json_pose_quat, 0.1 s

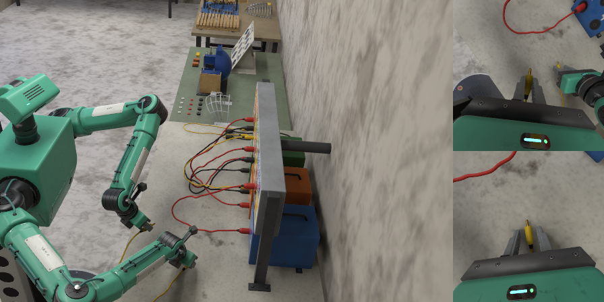R 619 -132 25, 25 43 -87, 87 -49 0, 35. L 466 -93 150, 38 34 -86, 72 -69 4, 14. Base. Camera 726 -1201 1287, 0 82 -58, 100 5 7
{"right": {"position": [0.619, -0.132, 0.025], "rotation": [0.129, -0.835, -0.486, -0.224], "gripper": 0.035}, "left": {"position": [0.466, -0.093, 0.150], "rotation": [0.084, -0.885, -0.385, -0.250], "gripper": 0.014}, "base": [0.000, 0.000, 0.000]}

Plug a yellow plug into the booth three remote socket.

{"right": {"position": [0.619, -0.132, 0.013]}, "left": {"gripper": 0.000}}
